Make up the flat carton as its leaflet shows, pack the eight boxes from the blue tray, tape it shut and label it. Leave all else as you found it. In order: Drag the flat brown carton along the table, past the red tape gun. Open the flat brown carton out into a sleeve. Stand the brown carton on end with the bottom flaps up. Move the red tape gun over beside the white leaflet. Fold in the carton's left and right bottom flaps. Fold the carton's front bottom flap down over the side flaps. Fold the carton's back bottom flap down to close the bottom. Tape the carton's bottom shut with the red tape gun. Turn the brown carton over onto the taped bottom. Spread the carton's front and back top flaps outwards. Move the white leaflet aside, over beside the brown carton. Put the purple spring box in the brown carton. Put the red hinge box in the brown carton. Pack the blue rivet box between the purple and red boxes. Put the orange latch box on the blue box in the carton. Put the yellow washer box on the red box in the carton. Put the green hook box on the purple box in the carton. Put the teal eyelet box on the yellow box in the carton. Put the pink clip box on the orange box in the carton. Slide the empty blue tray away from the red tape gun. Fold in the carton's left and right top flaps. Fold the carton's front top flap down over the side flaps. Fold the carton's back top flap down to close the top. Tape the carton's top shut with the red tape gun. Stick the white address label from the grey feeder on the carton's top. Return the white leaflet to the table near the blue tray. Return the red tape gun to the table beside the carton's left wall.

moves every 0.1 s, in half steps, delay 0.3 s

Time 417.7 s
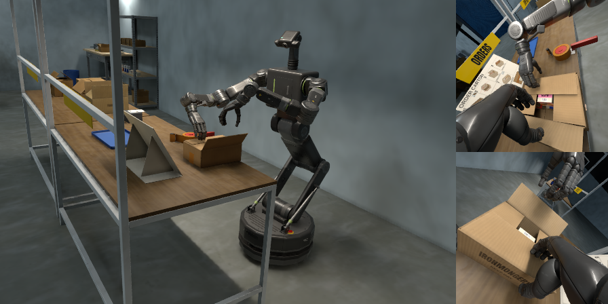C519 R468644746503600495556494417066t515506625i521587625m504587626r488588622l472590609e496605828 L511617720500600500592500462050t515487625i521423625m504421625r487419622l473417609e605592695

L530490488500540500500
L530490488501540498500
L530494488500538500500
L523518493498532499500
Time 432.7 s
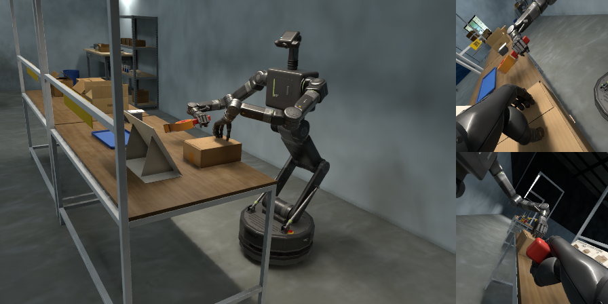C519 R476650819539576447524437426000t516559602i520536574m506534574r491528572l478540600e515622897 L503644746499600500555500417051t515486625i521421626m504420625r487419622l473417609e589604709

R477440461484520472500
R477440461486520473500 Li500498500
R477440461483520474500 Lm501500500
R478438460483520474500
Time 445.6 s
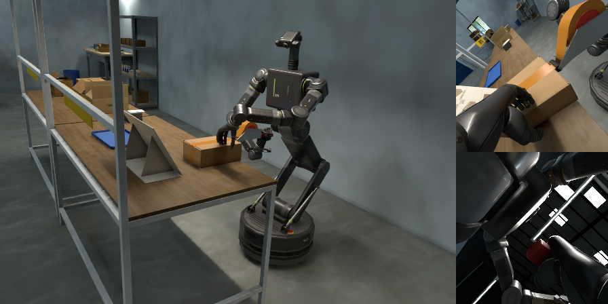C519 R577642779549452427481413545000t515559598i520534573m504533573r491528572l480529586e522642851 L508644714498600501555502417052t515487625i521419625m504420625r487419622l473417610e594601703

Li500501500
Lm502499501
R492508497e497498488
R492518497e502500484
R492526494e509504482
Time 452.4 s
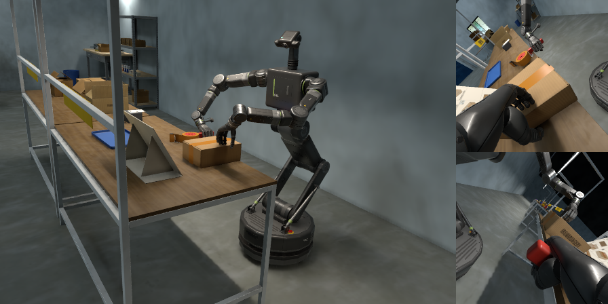C519 R480681827515593466549463421000t511553609i521541592m505537580r490531578l479532590e496589896 L508644715498600501555502417052t515487625i521420625m504420625r487419622l473417610e594601703

Rt502490491m500512494l499522483 Lm500500501
Rr501505496l500509491
R502486501t500508506i500494505m500493506r501493506l503493507 L504494498
R500468503t500513509i500488509m500487510r500488510l503490511 L504462498i501499500
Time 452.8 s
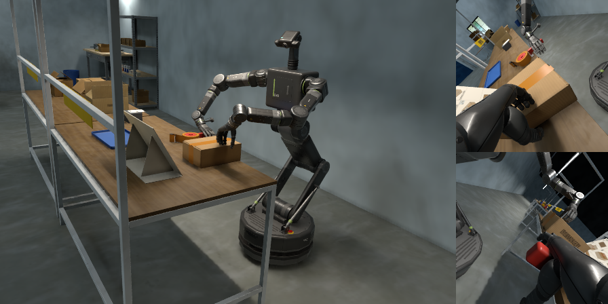C519 R481681827514593465549463421096t514467611i521628608m504627611r486626608l469617593e496589897 L508644715498600501555502417052t515487625i520420625m504419625r487419622l473417610e594601703

R497448510i500487510m500486510r500488509 L515428491
R496436518t500509506i500488509m500487509r500488508l501491508 L532406479i500501499m500500499e522456472
R495426526i500488507m500487507r500488508l500489508 L552406467
R492414529t500504502i500487507m500487505r500489506l500488508 L561408459
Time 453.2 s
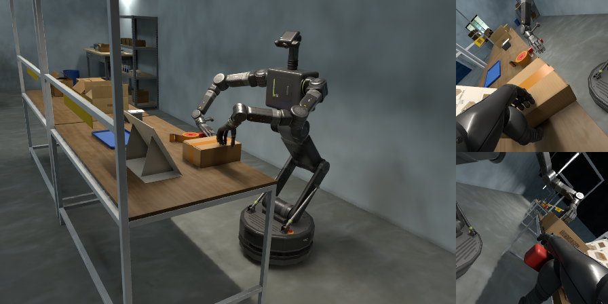C519 R480678828514593465549463421096t515470612i521624612m504624615r488624611l471617592e497588898 L508642714500600500555500417053t515487625i521419626m504419626r487419622l473417610e594600703

R490404528t500503501i500487505m500487502r500488503l500488507 L566416453501496498500
R491396524t500505503i500489503m500489501r500487501l500492504 L568420447500488500500
R491396511498502499500t500508505i500491501m500488500r500487500l500491504 L570440443502478501500
R491398493494506498500t500508504i500490500m500488500r500488500l500491503 L569462442500470503500
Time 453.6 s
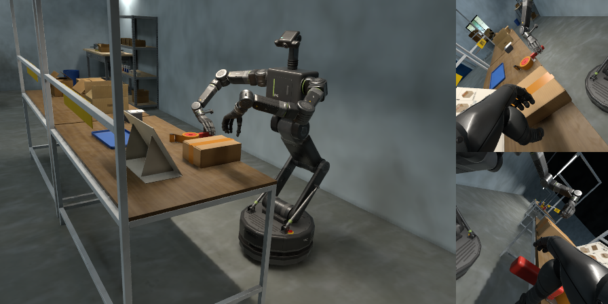C519 R479664832514593465549463421096t515479618i521609623m504607625r487609621l472604602e501581906 L516624709500600500555500417052t515487625i521420625m504419625r487419622l473417610e601592697

R482416471490514497500t500510503i500489500m500488500r500488500l500492502 L563484443502464501500e584494477
R474448452482522496500t500513502i500489500m500488500r500488500l500490501 L558496446502460501500
R469474440478528495500t500514501i500489500m500488500r500488500l500488500 L554502448502460501500
R467486435477528497500t500511500i500489500m500488500r500488500l500488500 L551504449500460503500
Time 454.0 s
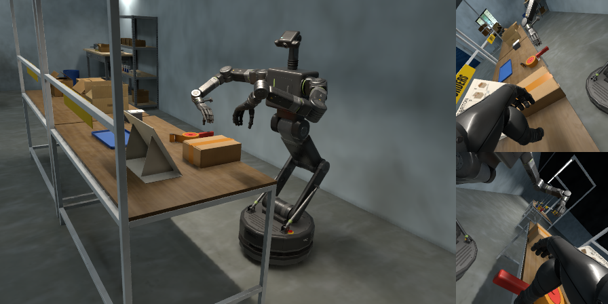C519 R476644835514592463547461421092t515486622i521595626m504592625r487593621l472592608e507575914 L529612698499600500566501425052t515487625i521420625m504419625r487419622l473417610e615589691

R467488435477528497500t500501500i500489500m500489500r500488500l500494500 L550502450500462503500
R467486435477530497500t500503500i500489500m500495500r500495500l500494500 L553502450500462503500
R467486435477530497500t500508500i500494500m500496500r500496500 L553500450500462503500
R468486437477530497500t500510500i500496500e480508477 L553502450500460503500
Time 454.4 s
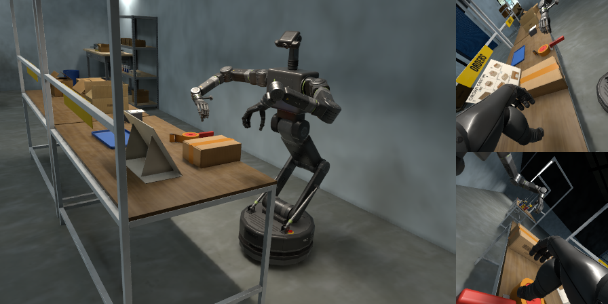C519 R470636823509586450533450420061t515502625i521580626m504577625r488578622l472577609e506576913 L540612687497600500584502446052t515487625i521420625m504419625r487419622l473417610e631588688

R468488437477530497500t500511500e480510474 L553502450500460503500
R467486435476530499500t500512500e481514475 L553502450500462503500
R467488435477530497500t500513500 L553502450500462503500
R468486434477530497500t501510498i500495498m500498499 L551502451502462501500
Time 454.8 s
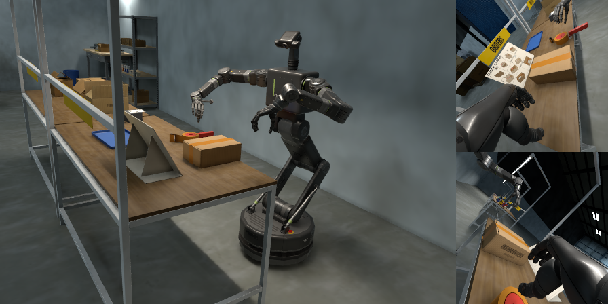C519 R463633810500577436515436424046t515509625i521570626m504570625r488571622l472572609e503578909 L550612677496600499596504471052t515487625i521420625m504419625r487419622l473417610e645587689

R468484434475530496500t500503500i500500499m500501500 L551500451500460500500
R468488437477530497500t500502500i500501500m500501500 L551502451499460502500
R466488437477530497500 L551502451500462503500
R467486435476530499500 L551502451500462503500
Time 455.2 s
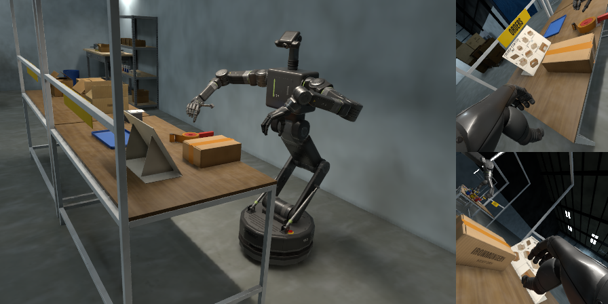C519 R455630796487566426499425434031t515523624i521568625m504569625r488570622l472572609e499582903 L560613667494600498600506497052t515487625i521420625m504419625r487419622l473417610e657585691

R474490449481524498500 L540500463500470503500
R487494474490514500500 L521500481499484502500
hold
hold
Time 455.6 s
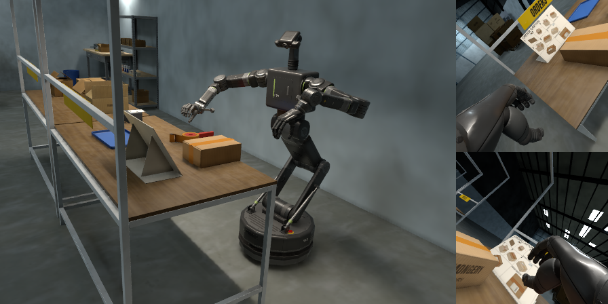C519 R448628782473554420485416449030t515524624i521569625m504570625r488570622l472572609e496591896 L571614657494600497597507525052t515487625i521420625m504419625r487419622l473417610e667582694

hold
hold
hold
hold
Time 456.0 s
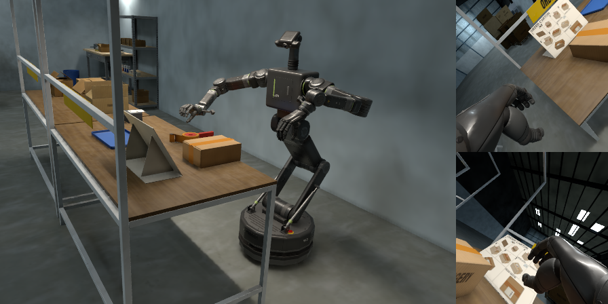C519 R446627779468550420482414453030t515525624i521569625m504570625r488570622l472572609e496595893 L573614654493600496595508531052t515487625i521420625m504419625r487419622l473417610e669581695

R500498503
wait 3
B501498499
B504493494
B508486488
L495496503 B513478481
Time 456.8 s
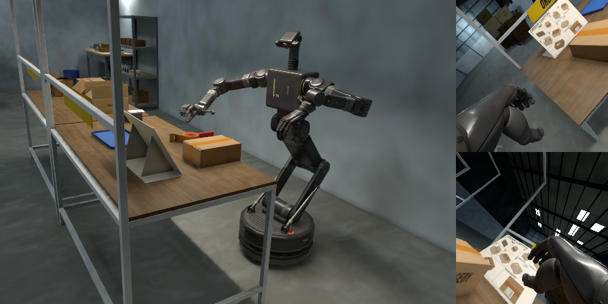C519 R446627779468550420482413453030t515525624i521569625m504570625r488570622l472572609e496595893 L573614654493600496595508531052t515487625i521420625m504419625r487419622l473417610e669581695

B517469474
R492504504 B521462469
B524456464
B527452459
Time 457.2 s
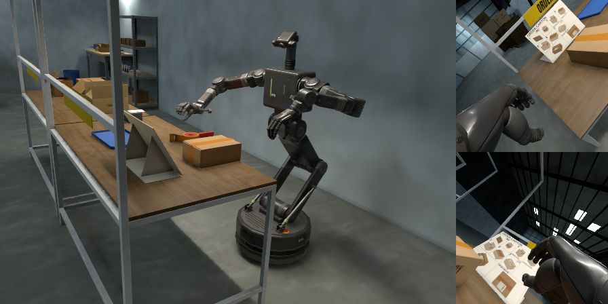C519 R438626789464550421480413454030t515525624i521569625m504570625r488570622l472572609e493595899 L560614658492600497596508527052t515487625i521420625m504419625r487419622l473417610e659581695

B529447455
B531442452
B532440451
B533438448
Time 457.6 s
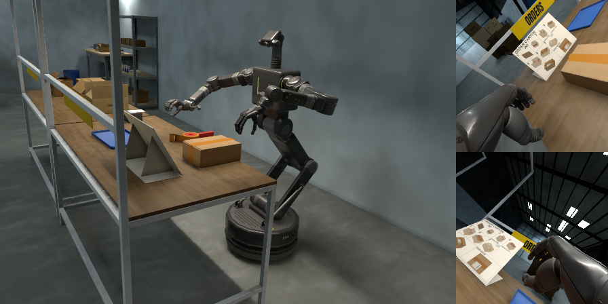C519 R415627817456550426475413457030t515525624i521569625m504570625r488570622l472572609e483595919 L521614673492600497598508516052t515487625i521420625m504419625r487419622l473417610e627581698

B533437447
B533437448
B532439450
B531442452
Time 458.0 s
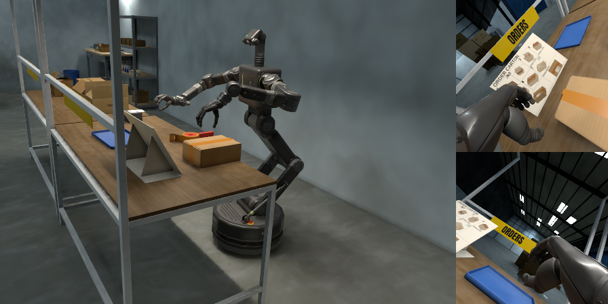C519 R391627858445550433468414461030t515525624i521569625m504570625r488570622l472572609e474595948 L474614700492600499600508501052t515487625i521420625m504419625r487419622l473417610e583581708

B529446454
B527449457
B524455462
B522461467
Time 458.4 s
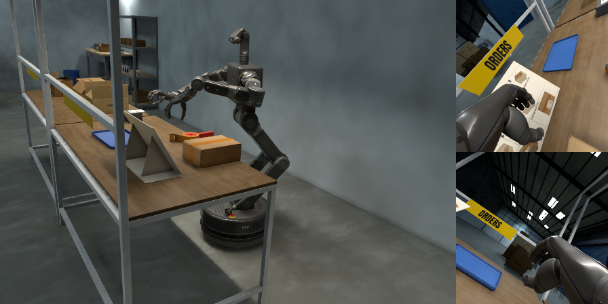C519 R373627902436550442463413466030t515525624i521569625m504570625r488570622l472572609e468595979 L432614733492600500599508486052t515487625i521420625m504419625r487419622l473417610e541581725

R505496497500500500500 B519467472
B515474478
B510482485
B506490491
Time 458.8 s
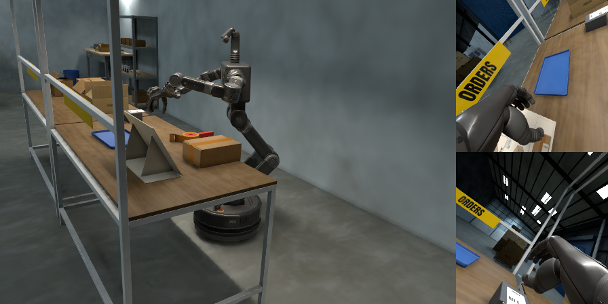C519 R365627936430550449460413471030t515525624i521569625m504570625r488570622l472572609e468595999 L404613762492600500597507476052t515487625i521420625m504419625r487419622l473417610e510581743

hold
hold
L502500496
hold
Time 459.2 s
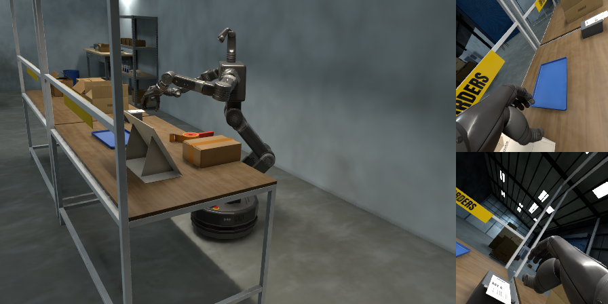C519 R362627948428550452458413472030t515525624i521569625m504570625r488570622l472572609e468595999 L395613773492600500596507472052t515487625i521420625m504419625r487419622l473417610e497581751

hold
hold
hold
hold
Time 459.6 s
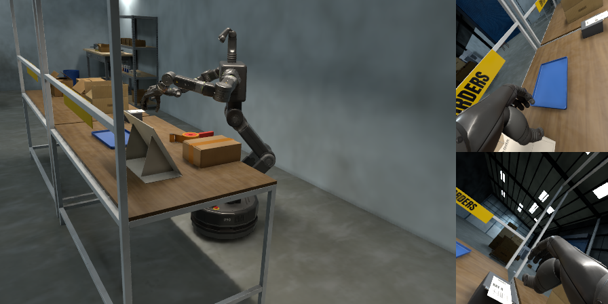C519 R363627947428550452458414472030t515525624i521569625m504570625r488570622l472572609e468595999 L396614772492600501596508472052t515487625i521420625m504419625r487419622l473417610e497581751

hold
R496530498
R492564495
R489588491
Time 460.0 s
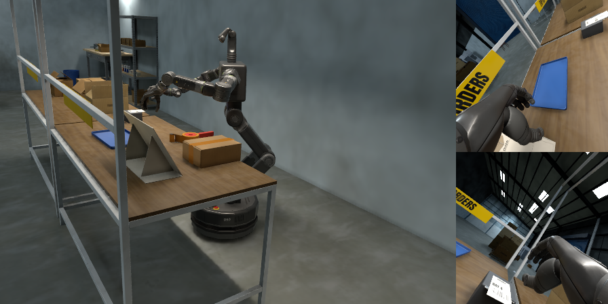C519 R363627947428550452458413472030t515525624i521569625m504570625r488570622l472572609e468595999 L395614772492600501596508472052t515487625i521420625m504419625r487419622l473417610e497581751

R487582491
R490552493
R498520498500502500500
hold
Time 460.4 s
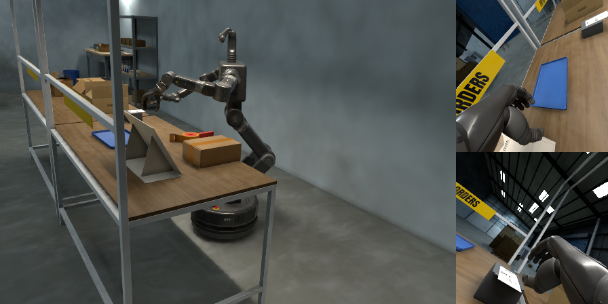C519 R361640946428550452458413472030t515525624i521569625m504570625r488570622l472572609e465600999 L395614772492600501596508472052t515487625i521420625m504419625r487419622l473417610e497581751

hold
hold
R488518495
R479538487
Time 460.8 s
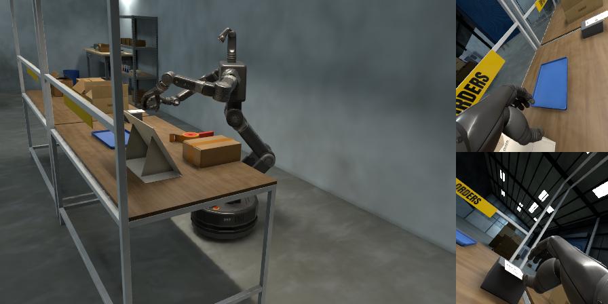C519 R360644946428550452458413472030t515525624i521569625m504570625r488570622l472572609e463604999 L395614772492600501596508472052t515487625i521420625m504419625r487419622l473417610e497581751

R473546480
R473538482
R471524482
R471512482
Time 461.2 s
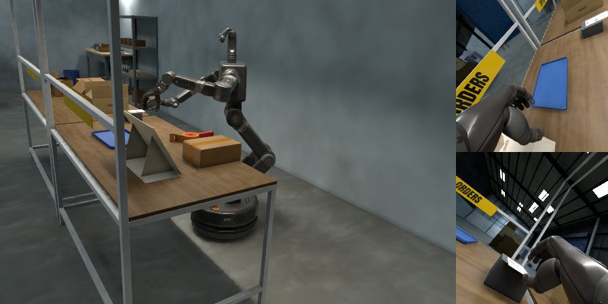C519 R357649944428550452458413472030t515525624i521569625m504570625r488570622l472572609e461606999 L395614772492600501596508472052t515487625i521420625m504419625r487419622l473417610e497581751

R471504482e470504470
R473502482
R483498489
hold
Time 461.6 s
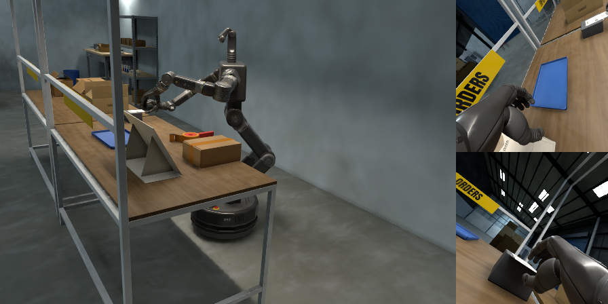C519 R351654940428550452458413473030t515525624i521569625m504570625r488570622l472572609e455611997 L395614772492600501596508472052t515487625i521420625m504419625r487419622l473417610e497581751

hold
hold
hold
Rt500503500i500498500m500497500r500497500l500497500
